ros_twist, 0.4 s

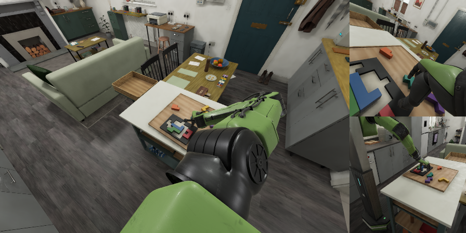R 291 -536 75, 15 -2 -99, 45 -89 9, 42, tips 15 7 125, 15 85 126, 6 44 74, -10 40 66. Base. Head -53 52. Camera 95 -61 762, 37 -50 -78, -80 -60 0

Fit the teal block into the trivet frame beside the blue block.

twist: {linear: {x: 0.010, y: -0.126, z: -0.007}, angular: {x: 0.11, y: 0.14, z: 0.59}}
gripper: {position: 0.041}
thumb: {thumb_x: 0.000, thumb_y: -0.006, thumb_z: 0.000}
index: {index_x: 0.000, index_y: 0.009, index_z: 0.000}
middle: {middle_x: 0.000, middle_y: 0.000, middle_z: 0.000}
ring: {ring_x: 0.000, ring_y: -0.001, ring_z: 0.003}
cmd_vel: {linear: {x: 0.000, y: 0.000}, angular: {z: 0.000}}
head: {pan: 0.00, tilt: 0.00}
